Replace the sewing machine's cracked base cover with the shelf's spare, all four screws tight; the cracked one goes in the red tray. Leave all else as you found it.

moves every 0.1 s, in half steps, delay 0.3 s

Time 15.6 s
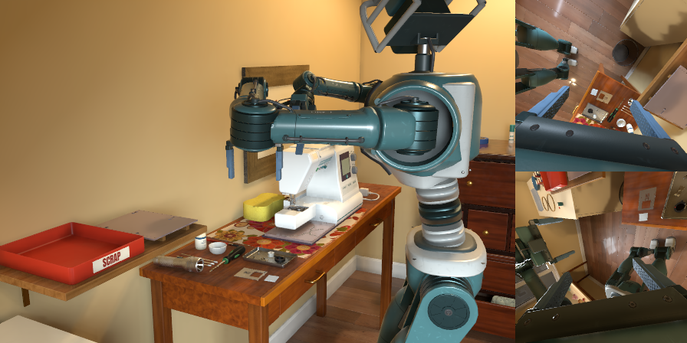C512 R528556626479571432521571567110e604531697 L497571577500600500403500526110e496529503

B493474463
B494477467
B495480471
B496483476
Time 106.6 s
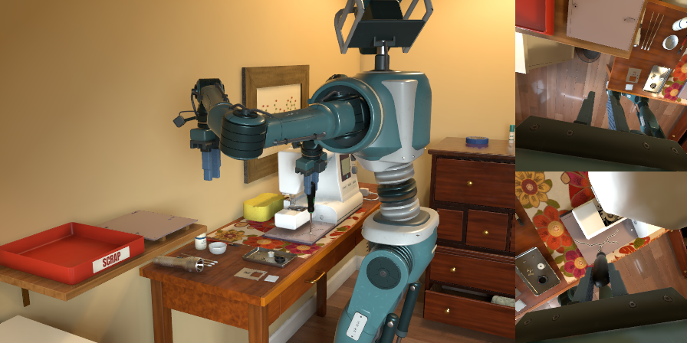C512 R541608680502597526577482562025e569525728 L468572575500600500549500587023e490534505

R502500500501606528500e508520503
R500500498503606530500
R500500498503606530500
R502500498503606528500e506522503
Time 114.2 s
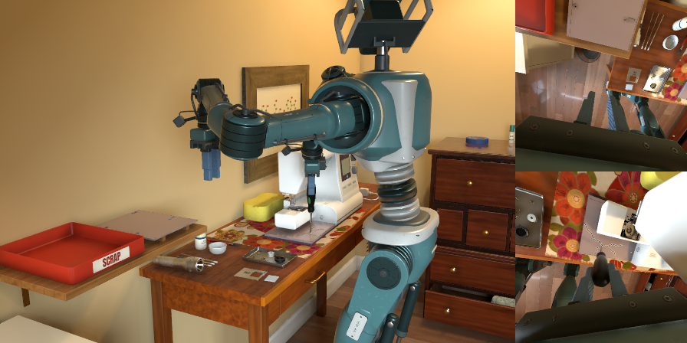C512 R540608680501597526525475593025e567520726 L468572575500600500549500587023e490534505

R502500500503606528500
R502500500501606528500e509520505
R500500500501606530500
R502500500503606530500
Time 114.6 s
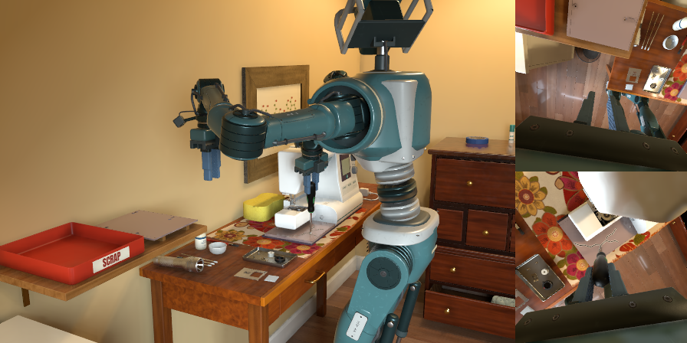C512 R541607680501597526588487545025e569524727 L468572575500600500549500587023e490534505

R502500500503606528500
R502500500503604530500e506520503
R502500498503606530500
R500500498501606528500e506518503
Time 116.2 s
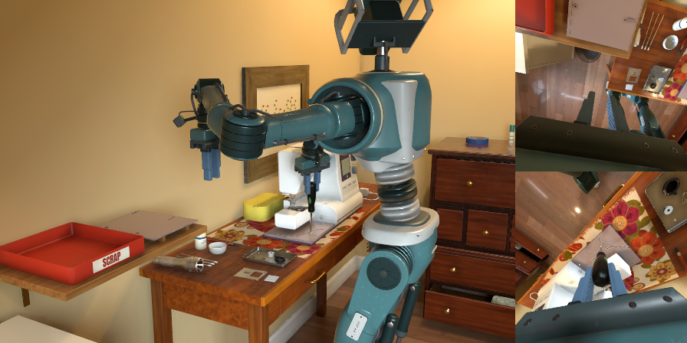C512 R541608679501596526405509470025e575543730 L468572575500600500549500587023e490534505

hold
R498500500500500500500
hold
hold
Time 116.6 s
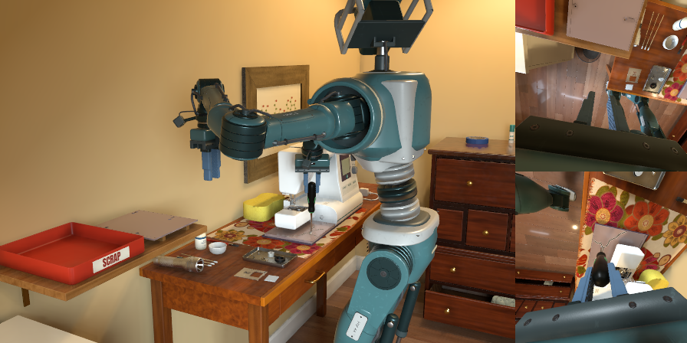C512 R541608679502596526400500507025e576545730 L468572575500600500549500587023e490534505

R500500498
R500504500
R500506502
hold
R500504502
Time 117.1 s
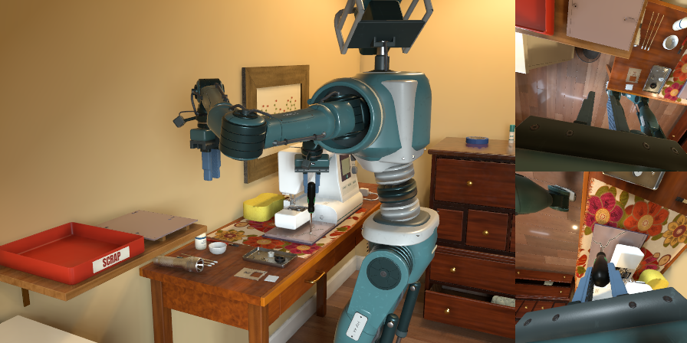C512 R541608679502597526400500507025e576545730 L468572575500600500549500587023e490534505

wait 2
R500504500499456488500
R500504500498412476500
R500504500497394472500e492474501
R502504502497392472500
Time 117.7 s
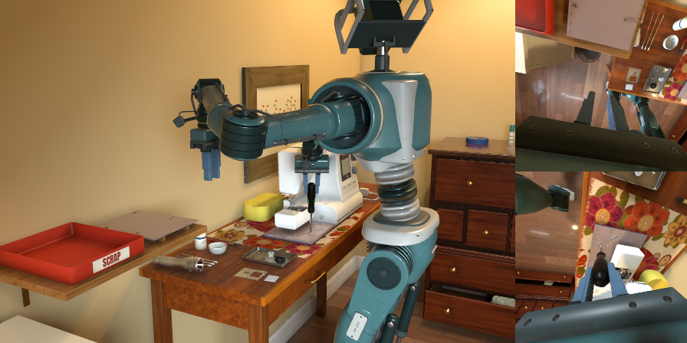C512 R541608679502596526400501503025e575545730 L468572575500600500549500587023e490534505

R502504502497392472500
R500504502497392470500
R500504502497392470500e492474499
R500504502497394472500
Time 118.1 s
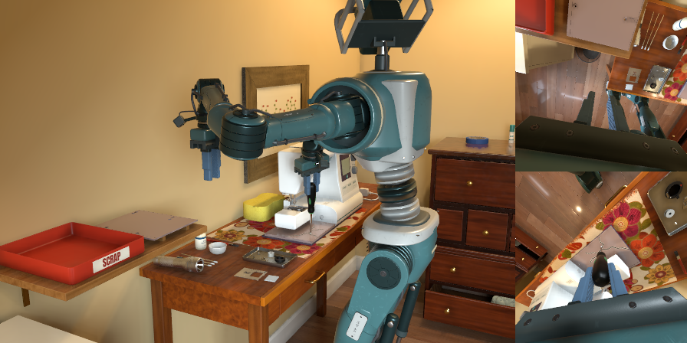C512 R541608679501596526429519433025e574539730 L468572575500600500549500587023e490534505

R500504502497394472500
R500504502497392470500
R498504504497392470500e494476501
R500504502497392472500
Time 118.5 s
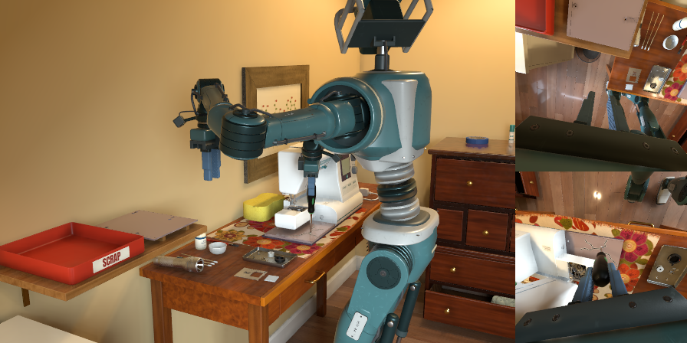C512 R541608679502596526493526404025e572535729 L468572575500600500549500587023e490534505

R500504502497392472500
R498504502497392470500e492472497
R498504502497394470500
R498504502497394472500
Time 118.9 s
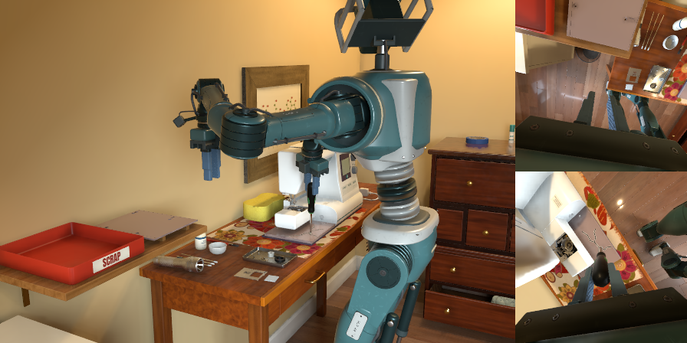C512 R541608679501596526576516437025e570530728 L468572575500600500549500587023e490534505

R498504502497392472500
R498504502497392470500
R498504500497392472500e491476493
R500504500497394472500
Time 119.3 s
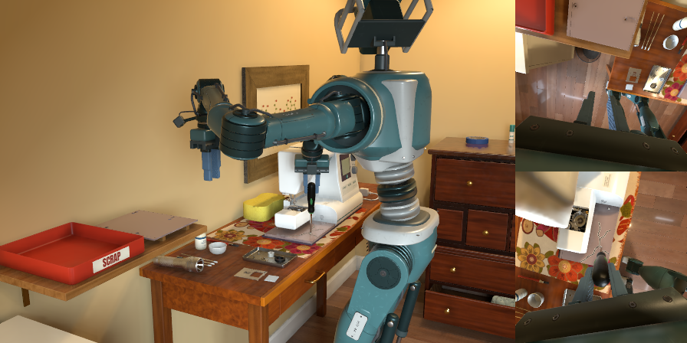C512 R541608680502597526599495511025e569524727 L468572575500600500549500587023e490534505

R498504500499394472500
R498504500497392472500
R500504500497392470500e489476489
R500504500497392472500
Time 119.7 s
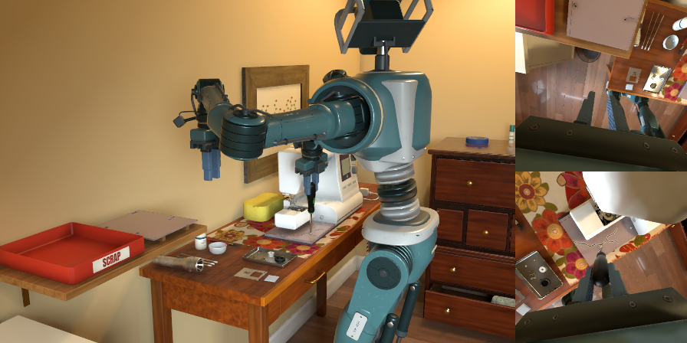C512 R541608679502597526567480572025e567520726 L468572575500600500549500587023e490534505

R500504500497392472500e500500500
R500504500497392472500
R500504502497394472500
R500504500500400474500
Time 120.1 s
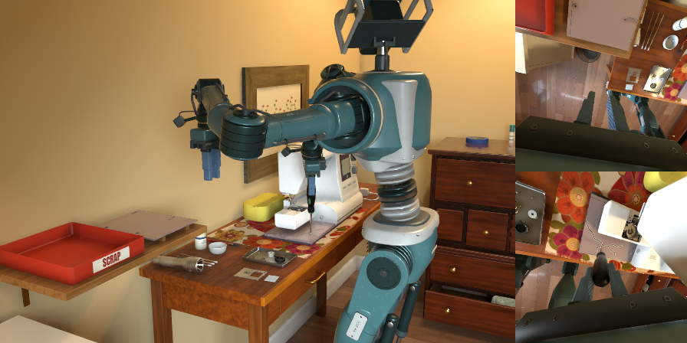C512 R541608679502597526479475595025e565516724 L468572575500600500549500587023e490534505

R500500500501436484500
R498496502500484496500
R498496502501540512500
R498498500502584524500
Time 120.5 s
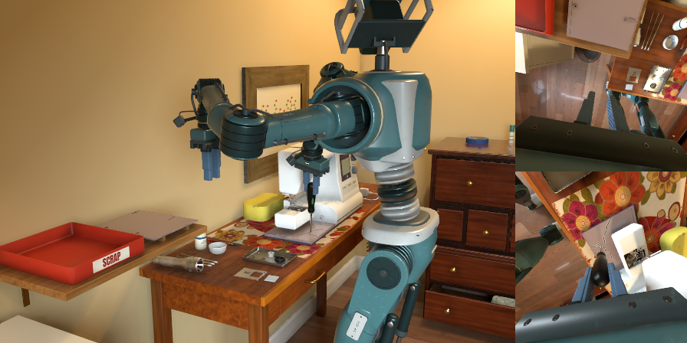C512 R541608679501596526417486555025e563514722 L468572575500600500549500587023e490534505

R500500500503602528500
R500498502501606528500
R500500502501606530500
R500500500501606530500e509516507
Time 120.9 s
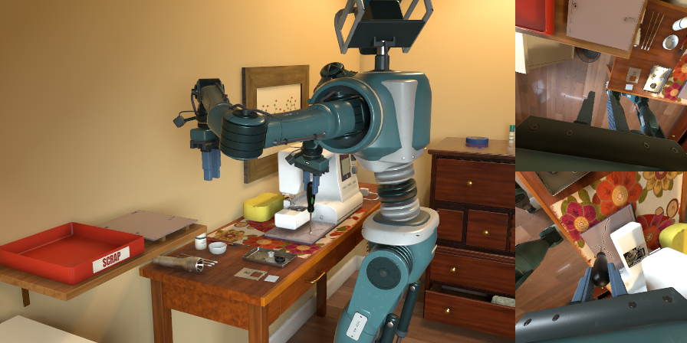C512 R540608679501597526437480575025e565515723 L468572575500600500549500587023e490534505

R500500500503606528500
R500500500501606528500
R502500502501606528500
R502500502503606530500
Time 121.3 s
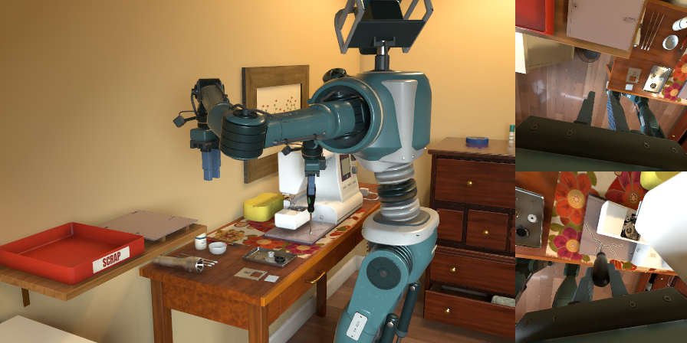C512 R540607679501597526525475593025e567521726 L468572575500600500549500587023e490534505

R500500500503606530500e507518505
R500500500501606528500
R500498500501606528500
R502500500503604530500
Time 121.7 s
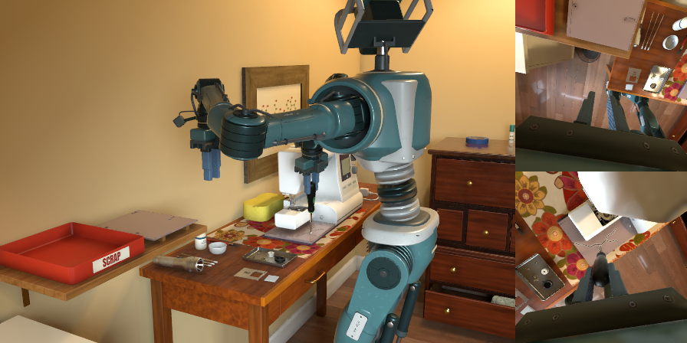C512 R541608680501597526588487545025e569526728 L468572575500600500549500587023e490534505

R502500500503604530500e506516503
R502500498503606528500
R502500498503606528500
R500500498503606530500
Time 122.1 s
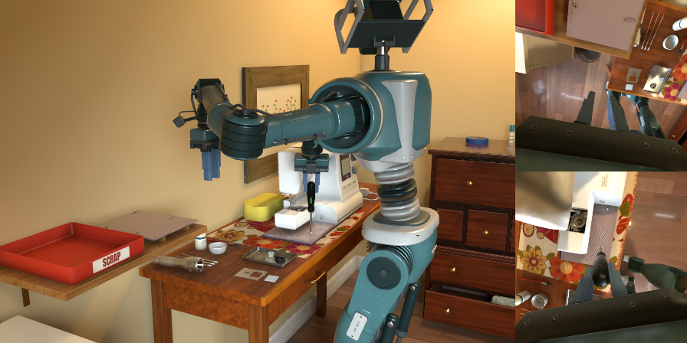C512 R541607680501597526597505478025e571530729 L468572575500600500549500587023e490534505

R500500498501606530500e504510502
R500500500501606528500
R500500500503606528500e502512500
R500500498503606530500
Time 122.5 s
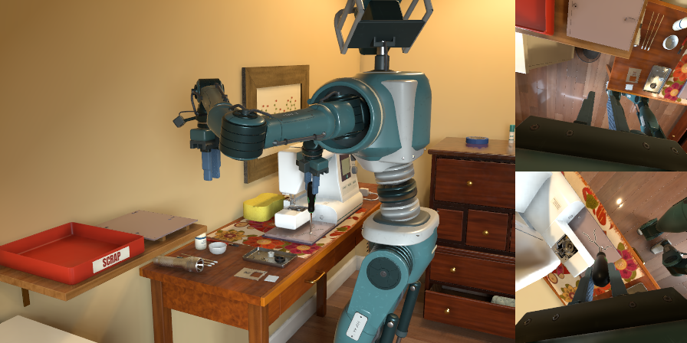C512 R541607679501596526549522416025e572534729 L468572575500600500549500587023e490534505

R500500498503606530500
R500500498503606528500
R498500498503606528500e504520502
R498500498501606530500
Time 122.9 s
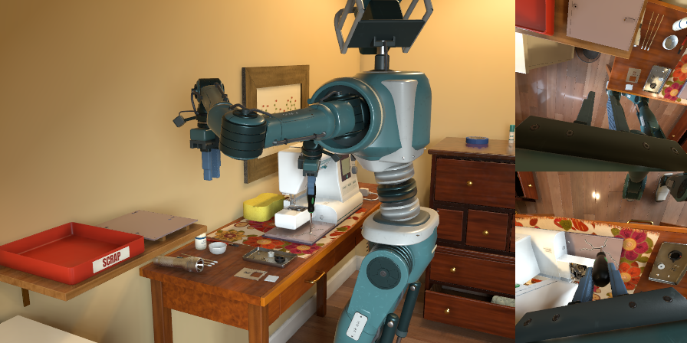C512 R541607679501597526459524412025e574539730 L468572575500600500549500587023e490534505

R500500500503606530500
R500500500502598526500e504516500
R498504502501562516500
R498508502501522506500
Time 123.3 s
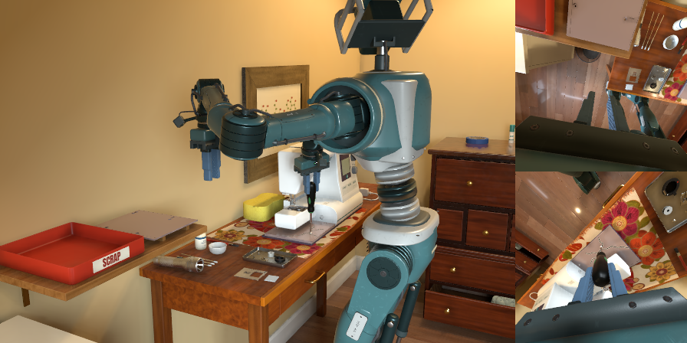C512 R541608679501597526409512461025e575542730 L468572575500600500549500587023e490534505

R500506502500504502500
hold
hold
R500504500499454488500
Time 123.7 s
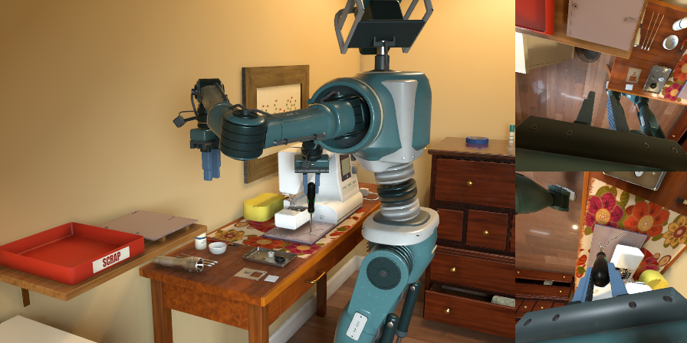C512 R541608679502596526400500507025e576545730 L468572575500600500549500587023e490534505

R500504500498410476500
R500504502497394472500
R502504502497392470500e492472501
R502504502497390470500
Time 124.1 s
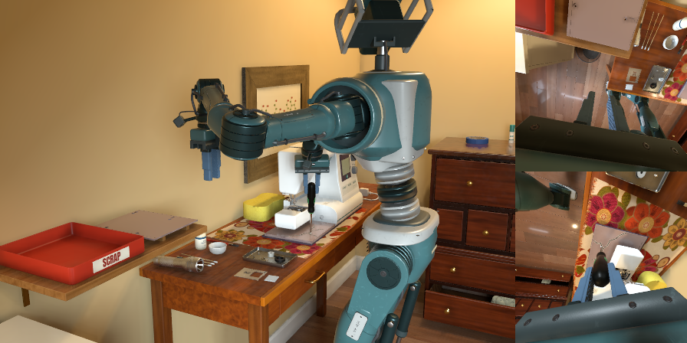C512 R541608679502596526401506485025e575543730 L468572575500600500549500587023e490534505

R500504502497390470500
R500504502497392470500
R500504502497392472500
R500504502497392472500e494474499
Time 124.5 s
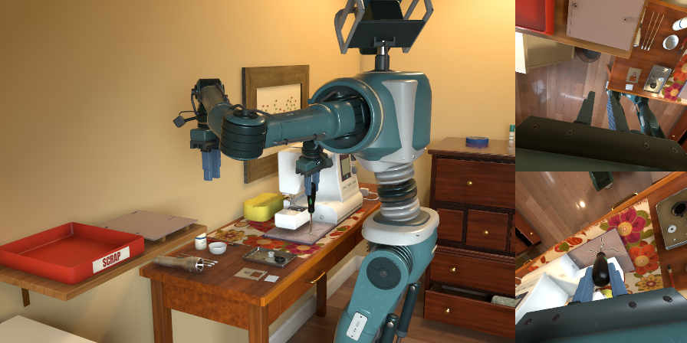C512 R541608679502596526445523420025e573538730 L468572575500600500549500587023e490534505

R500504502497392470500
R498504504497392470500
R500504502497392470500
R500504502497392470500e494476499
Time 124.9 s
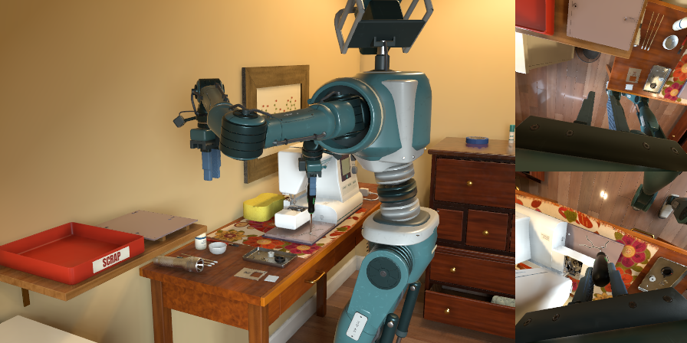C512 R541608679502596526524525406025e572533729 L468572575500600500549500587023e490534505

R500504502497392470500
R498504502497392470500
R498504502497392470500e491476495
R498504502497392470500
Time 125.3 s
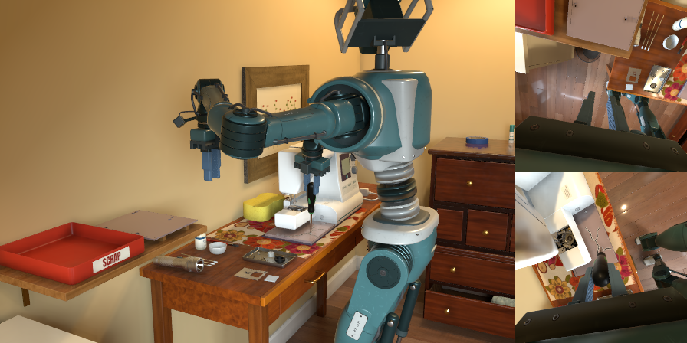C512 R541608679502596526588511453025e570528728 L468572575500600500549500587023e490534505

R500504502497392472500
R500504502497392472500e493476495
R498504502497390470500
R498504500499390470500
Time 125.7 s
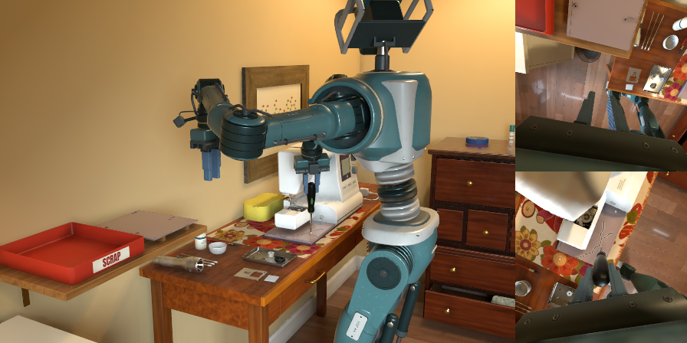C512 R541608680502597526595490530025e568524727 L468572575500600500549500587023e490534505

R500504500499392472500
R500504500497392472500e489476489
R498504502497392470500
R500504500499392470500e496500498
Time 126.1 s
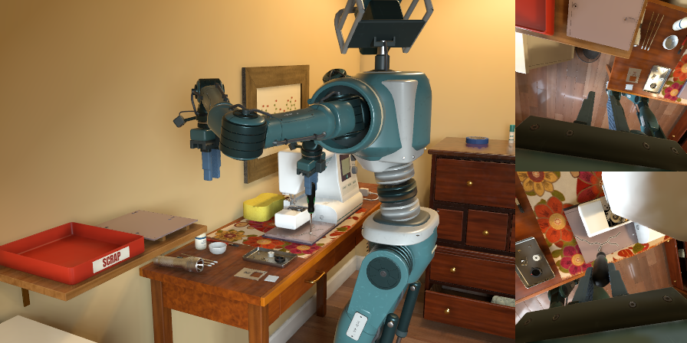C512 R540608679502597526549477584025e567520725 L468572575500600500549500587023e490534505

R500504500499392472500
R500504502497392472500
R500504502497400472500
R500500502499436484500
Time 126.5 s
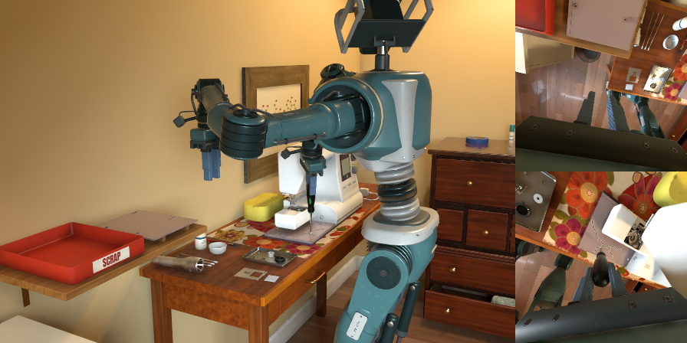C512 R540608679502597526470476592025e565517724 L468572575500600500549500587023e490534505

R500496502500482496500
R500496502501538512500
R498498500502584524500
R498500500503602528500
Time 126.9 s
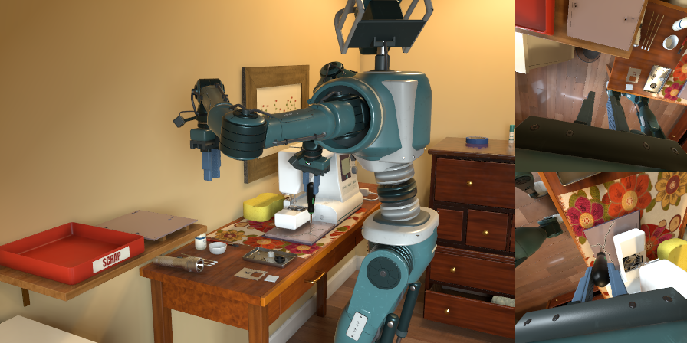C512 R541608679502597525416488552025e564514723 L468572575500600500549500587023e490534505

R498500500503606528500
R500500502501606528500e509516507
R502500502501606530500
R502498502503606530500
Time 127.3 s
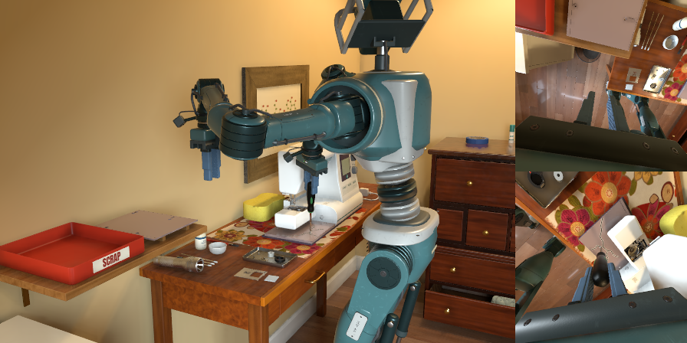C512 R540608679501597526454477586025e566517724 L468572575500600500549500587023e490534505

R500500500503606528500
R500500500501606528500
R500500500501606530500e509518505
R502500500503606530500
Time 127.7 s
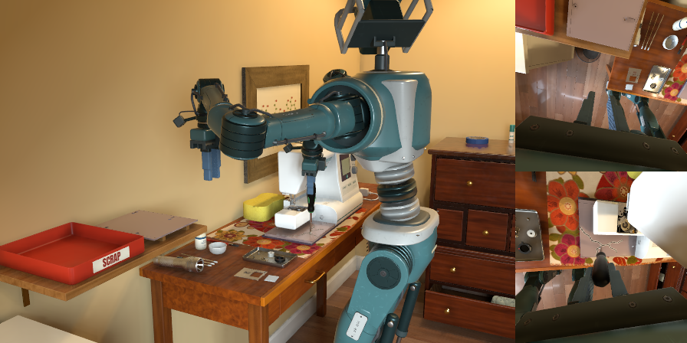C512 R541607680501596526544476586025e568523727 L468572575500600500549500587023e490534505

R502500500503606528500
R502500500501606528500
R500500500501606530500e508518503
R500500500503606530500
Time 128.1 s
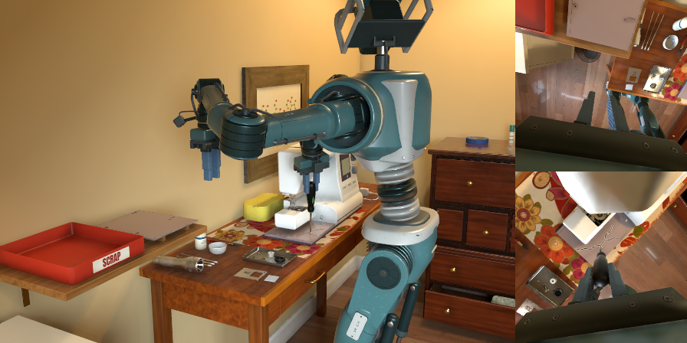C512 R541607680501596526596491527025e570527728 L468572575500600500549500587023e490534505

R500498500503606528500
R502500498503606528500
R502500498503606530500e504518502
R500500498503606530500e500506500
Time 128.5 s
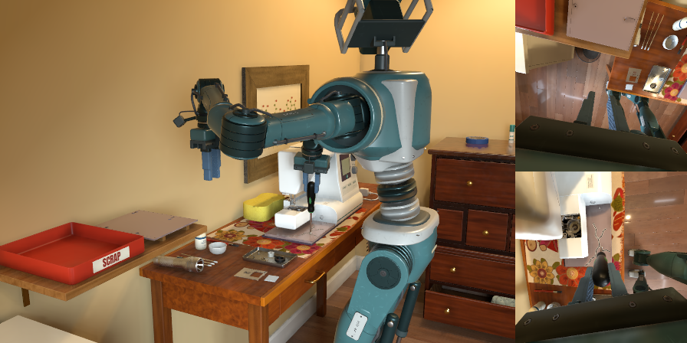C512 R541607680502597526585512450025e572532729 L468572575500600500549500587023e490534505

R500500500503606530500
R500500500503606528500
R500500498501604528500e506518501
R500500498501606530500
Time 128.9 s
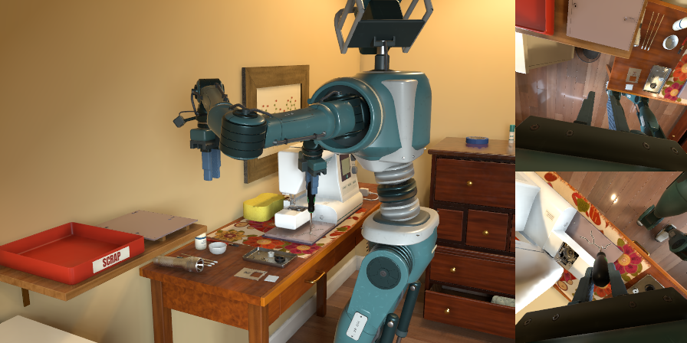C512 R541607679501597526519525405025e573535730 L468572575500600500549500587023e490534505

R500500498503606530500
R500500498503606528500e504522500
R498500498503606528500
R498500500503606528500
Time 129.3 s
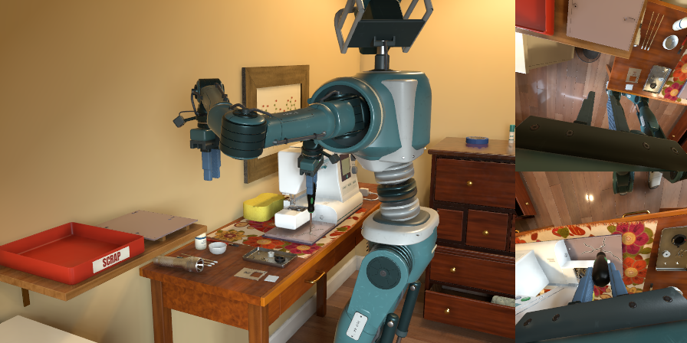C512 R541607679501597526441521422025e575540730 L468572575500600500549500587023e490534505

R500502500503598528500e506520499
R500504502502562518500
R498506502
hold
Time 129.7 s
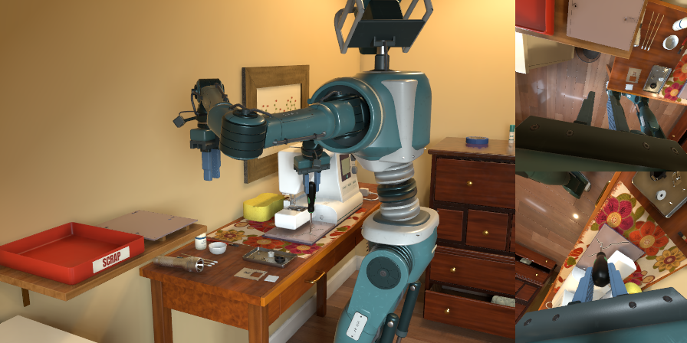C512 R541608679502597526401505489025e576545730 L468572575500600500549500587023e490534505

R500504500500500500500
R500504502
hold
R500504502500492498500
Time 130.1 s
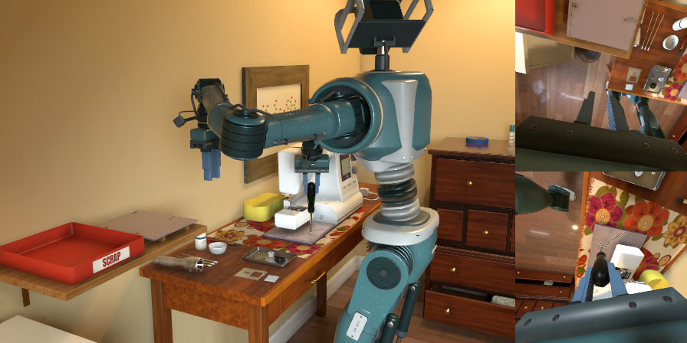C512 R541608679502597526400500507025e576546730 L468572575500600500549500587023e490534505

R500504500499454488500
R502504500498414478500
R502504500497396472500e492476501
R500504502497392472500
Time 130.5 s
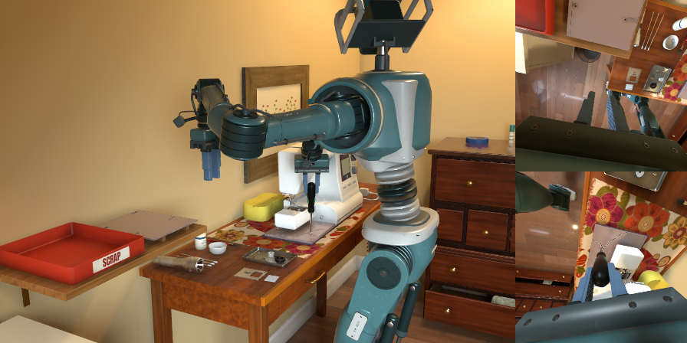C512 R541608679502597526400504494025e576545730 L468572575500600500549500587023e490534505

R500504502497392470500
R500504502497392470500e494474503
R500504502497392472500
R502504502497392472500
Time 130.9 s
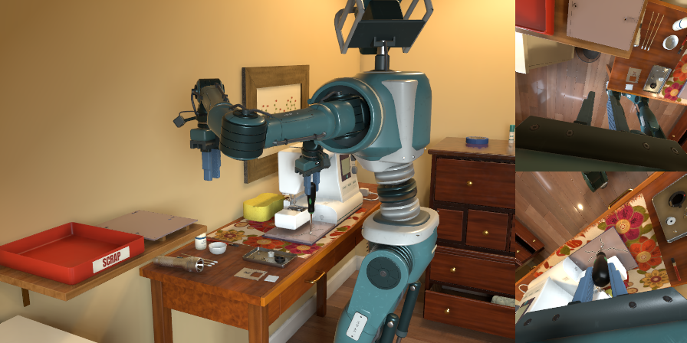C512 R541608679502597526428519433025e574541730 L468572575500600500549500587023e490534505

R500504502497390470500
R500504502497390470500e492476497
R500504502497392472500
R500504502497392472500
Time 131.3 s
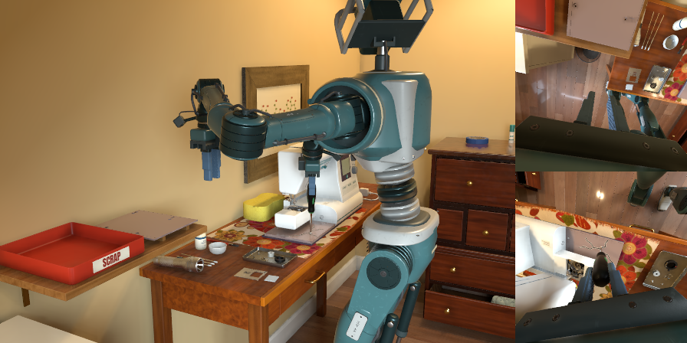C512 R541608679502597526514526404025e573535729 L468572575500600500549500587023e490534505

R498504502497392470500e492476497
R498504502497392470500
R498504502497392470500
R500504502497392472500e491476493
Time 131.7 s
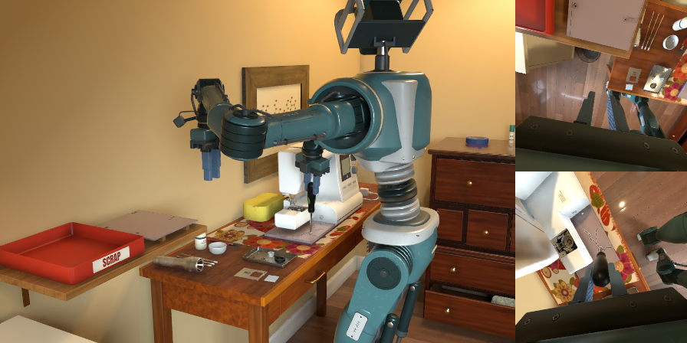C512 R541608680501597526576516437025e571531729 L468572575500600500549500587023e490534505

R500504502497392472500
R498504500499392470500
R498506500499392470500
R500504502497392472500e493480493
